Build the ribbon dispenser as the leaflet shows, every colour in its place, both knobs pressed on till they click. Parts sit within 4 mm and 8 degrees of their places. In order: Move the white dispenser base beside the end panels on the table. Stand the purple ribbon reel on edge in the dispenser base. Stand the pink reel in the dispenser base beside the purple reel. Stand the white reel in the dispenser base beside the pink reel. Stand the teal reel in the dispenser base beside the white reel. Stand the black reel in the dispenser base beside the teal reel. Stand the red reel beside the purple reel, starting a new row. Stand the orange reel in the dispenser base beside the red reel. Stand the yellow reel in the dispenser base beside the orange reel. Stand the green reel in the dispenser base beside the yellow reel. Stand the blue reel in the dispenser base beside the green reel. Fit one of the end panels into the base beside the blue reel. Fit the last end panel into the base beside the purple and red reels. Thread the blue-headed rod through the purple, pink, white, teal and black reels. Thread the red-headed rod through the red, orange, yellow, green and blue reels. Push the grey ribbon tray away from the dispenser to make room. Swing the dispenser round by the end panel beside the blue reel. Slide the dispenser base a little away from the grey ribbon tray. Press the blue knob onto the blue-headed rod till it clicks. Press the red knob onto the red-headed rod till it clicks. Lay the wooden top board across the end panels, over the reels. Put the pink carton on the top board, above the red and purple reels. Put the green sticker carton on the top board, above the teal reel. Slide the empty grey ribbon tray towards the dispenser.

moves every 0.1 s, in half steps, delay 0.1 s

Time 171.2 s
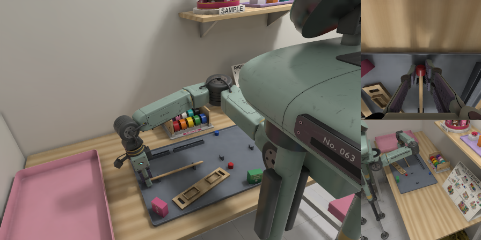C530 R458654414513599505462501592021e530583452

hold
hold
hold
R500490500
R498476502
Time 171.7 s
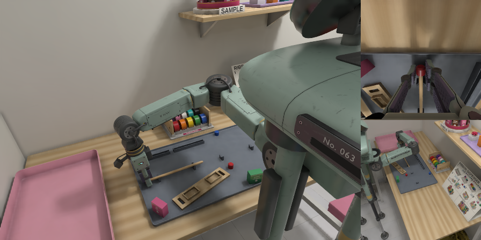C530 R458654414513599505462501592020e530583452

R496458506502500500500
R490446514
R478448534504500502500
R463458556508500502500
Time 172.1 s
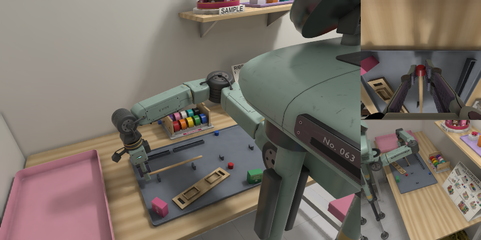C530 R457646416513599506462500592020e531579452

R451468573510500502500
R441474585510500504500
R439478589512500506500
R439480589512498506500
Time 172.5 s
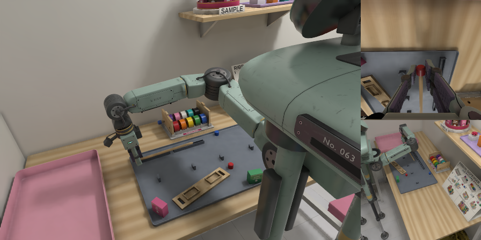C530 R447638430511599511462494592020e527575449

R439478589512498506500
R439478591514500506500
R439478591514500506500
R437480589514498506500
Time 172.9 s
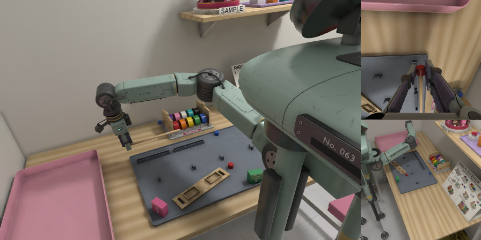C530 R435633448508598518462486591020e520575445

R441492585512498504500
R447510577512500504500
R459538561510500504500
R471560542508500504500
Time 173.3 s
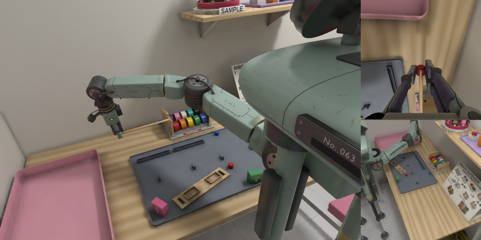C530 R422632466505597525462479590020e509577437

R486570524
R494566512
R500544504502498502500
R502526502
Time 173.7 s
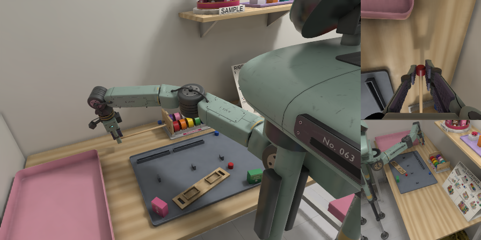C530 R418644472503596528463475589020e505585436

R502510500
hold
R500502500
hold
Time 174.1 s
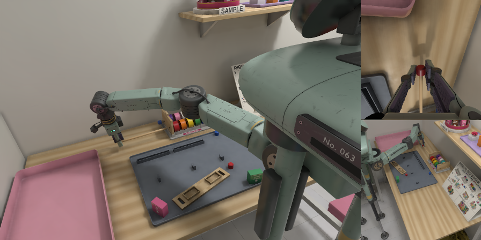C530 R419648472503596529462474589020e506586437

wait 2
R504500502
R506500502500502500500
R512500504
R516500506500502500500
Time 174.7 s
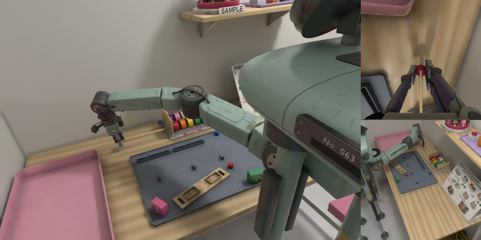C530 R419648473503596529463474589020e506586438

R520498508
R520498508
R516500506
R510502504
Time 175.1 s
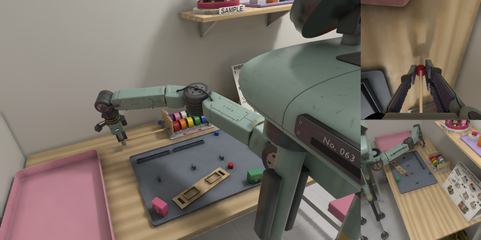C530 R423648474503596529463474589020e510585441

R504500502
hold
hold
hold
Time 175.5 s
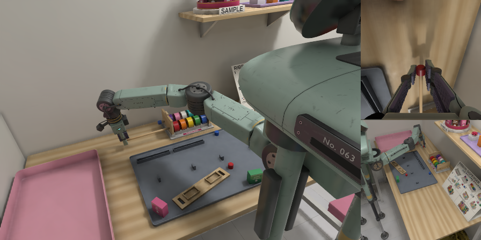C530 R424648475503596529463474589020e512585442

R508500502
R520500506
R536500514
R548500521
R558500525
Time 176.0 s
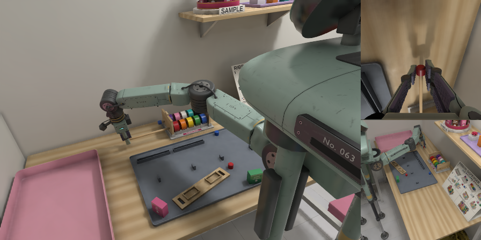C530 R428648476503596529463474589020e516584444

R562500527
R560500525
R560500525
R562500525
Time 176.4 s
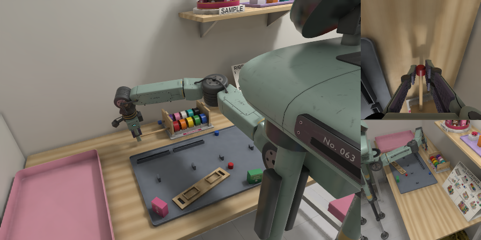C530 R440648482502596529463474589020e528582451

R564500527
R562500525
R560500525
R558500525
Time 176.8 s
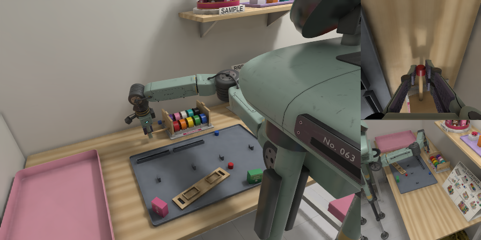C530 R454648487503596529463474589020e541580456

R554500523
R546500519
R540500517
R532500512
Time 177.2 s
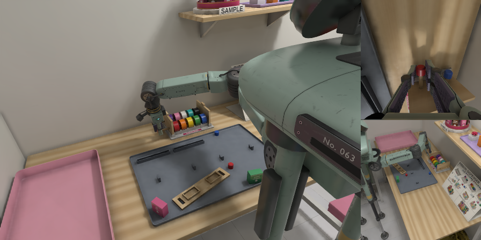C530 R465648492503596529463474589020e552579458

R524500510
R516500506e516504502
R510500504e510506502
hold
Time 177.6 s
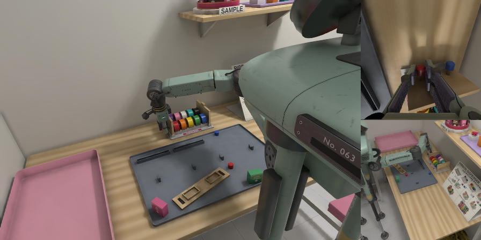C530 R470648494503596529463474589020e557578459

hold
hold
R500500500500500500514
hold
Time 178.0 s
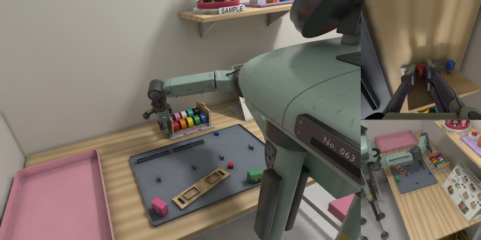C530 R471648494503596529463474589020e557579459

hold
hold
hold
hold
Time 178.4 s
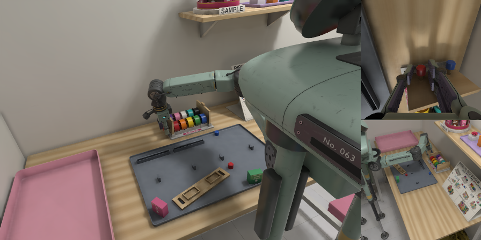C530 R471648494503596529463474589035e557579459

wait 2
R496494498
R490482496
R486458494
R490436492498500500466
R508420490496500502500
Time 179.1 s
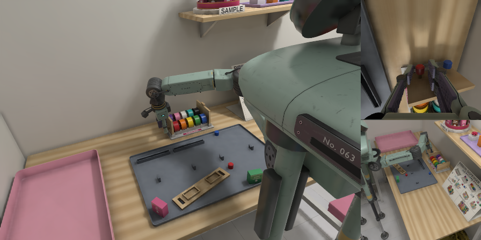C530 R469644494503596529463474589035e556577458

R532416488492500504500
R562436487488498506500
R582468483484496506500
R588508485482496506500
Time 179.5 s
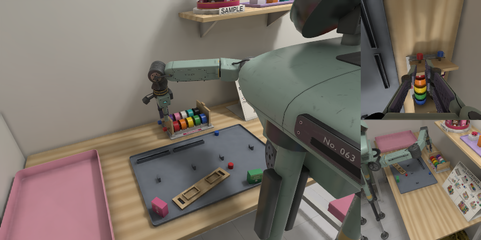C530 R475628491500597524463478590015e563570457

R576542485482498506500
R550574489488498504500
R532594492492498502500
R516592494
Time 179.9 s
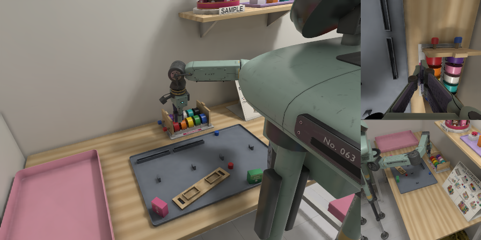C530 R491635488496599514462486591000e581574457

R508576496
R504554494
R502530496
R502514498
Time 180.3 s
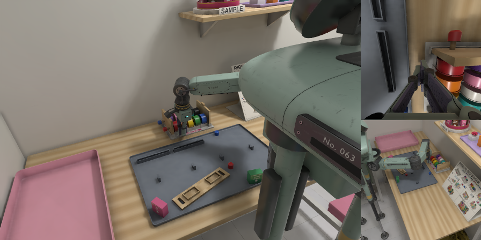C530 R493651487495599512462487591000e583582458

R500504500
hold
hold
hold
R500504498498500500500
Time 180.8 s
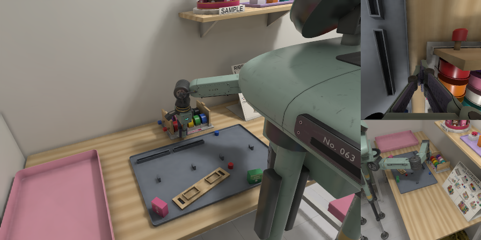C530 R493653487495599512462487591000e583583458

R502510494
R504514488
R508512484500502500500
R510508478
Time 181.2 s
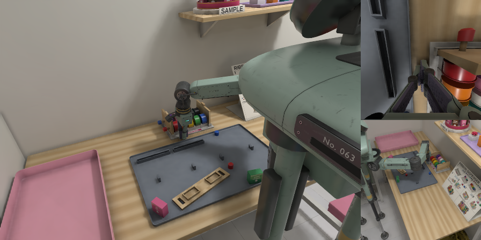C530 R494655485495599511462488592000e584584458

R510502476
R510500472
R510500472
R512500474
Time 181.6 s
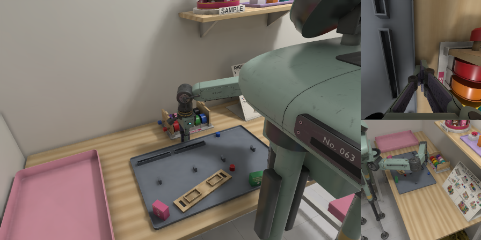C530 R496655480495599511462488592000e587583458

R512500474
R510500474
R508500474
R508500482
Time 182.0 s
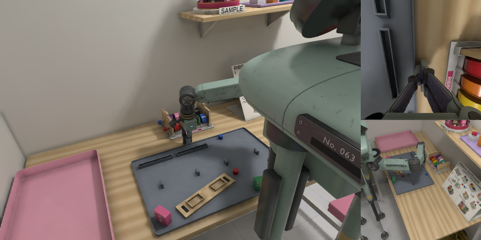C530 R498655475495599511462488592000e590583457

R506500488
R502500494
hold
hold
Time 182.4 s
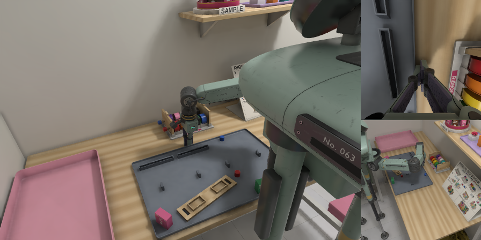C530 R499655473495599511462488592000e591582456

R498496504
R496490508
R494472512
R496454516500498500500
R500442518500494500500
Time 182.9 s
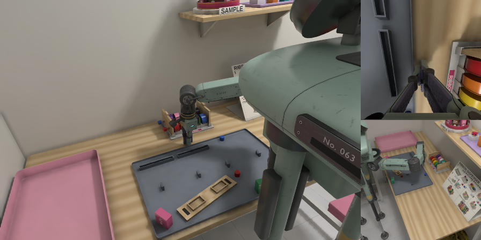C530 R498653474495599511462488592000e590581456

R504442520498486500530
R510450528498476498500
R516460536498468498500
R519468540498464498500
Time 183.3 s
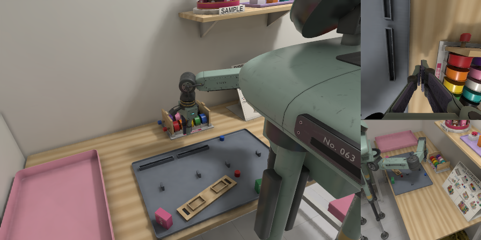C530 R499641479495599510453489588003e591577455

R519470542498462498500
R519472542498462498500
R517474542498462498500
R517476542498462498500
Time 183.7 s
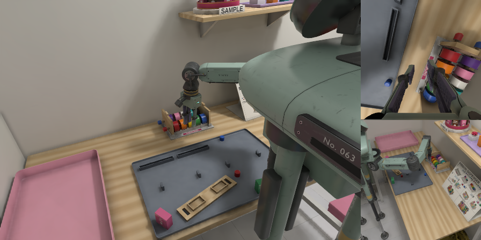C530 R503634487494600506431491572030e592576455

R519476544498462498500
R519478542498462498500
R519478542500462498500
R517482542500462496500
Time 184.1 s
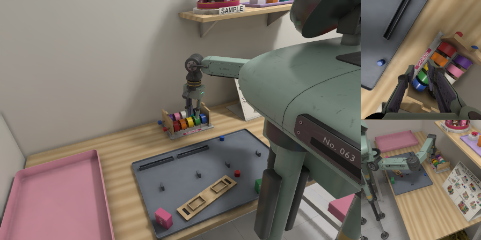C530 R507629497494600503414493550030e592577455

R519482542500462496500
R517484542500462498500
R519486542500462498500
R519488542500462496500
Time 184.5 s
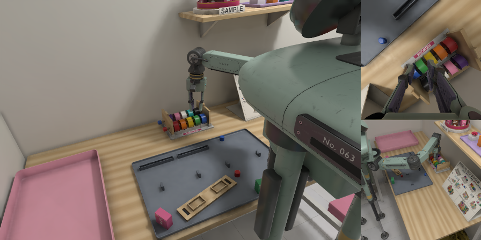C530 R511625505495600501403495524030e589577456

R519488542500460496500
R519490542502462496500
R519492542502462498500
R519494542502462498500
